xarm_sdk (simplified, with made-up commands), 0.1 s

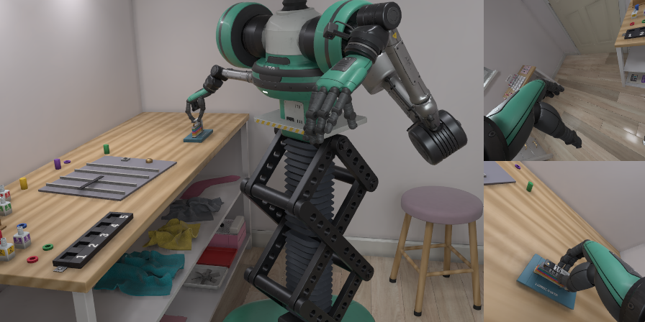R -118 -752 86, 2 -4 -100, 63 -78 4, 9, tips 14 35 124, 23 59 125, 6 59 126, -10 43 56, -22 42 51. L 321 404 333, 0 0 -100, -100 0 0, 96, tips 15 12 123, 21 -106 124, 4 -106 125, -13 -107 122, -28 -104 102. Base. Camera 1012 1027 576, -58 -75 -31, -79 62 -4
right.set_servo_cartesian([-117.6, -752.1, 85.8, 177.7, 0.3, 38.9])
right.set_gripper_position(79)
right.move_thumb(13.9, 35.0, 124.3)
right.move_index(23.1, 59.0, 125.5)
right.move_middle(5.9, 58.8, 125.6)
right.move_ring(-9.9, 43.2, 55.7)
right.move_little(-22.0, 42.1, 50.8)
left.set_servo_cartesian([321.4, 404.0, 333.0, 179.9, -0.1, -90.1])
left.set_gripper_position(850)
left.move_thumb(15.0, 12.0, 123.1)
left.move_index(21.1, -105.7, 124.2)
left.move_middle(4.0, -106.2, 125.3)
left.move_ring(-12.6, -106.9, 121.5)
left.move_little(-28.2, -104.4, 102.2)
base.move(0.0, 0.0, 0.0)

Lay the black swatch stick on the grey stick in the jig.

right.set_servo_cartesian([-117.7, -752.1, 82.5, 177.7, 0.3, 38.8])
right.set_gripper_position(0)
right.move_thumb(14.9, 52.0, 118.3)
right.move_index(21.9, 50.7, 122.7)
right.move_middle(5.5, 50.0, 121.8)
right.move_ring(-10.0, 43.4, 55.4)
right.move_little(-21.6, 42.1, 50.9)
left.set_servo_cartesian([321.6, 404.1, 332.9, 179.9, -0.1, -90.1])
base.move(0.2, 0.0, 0.0)
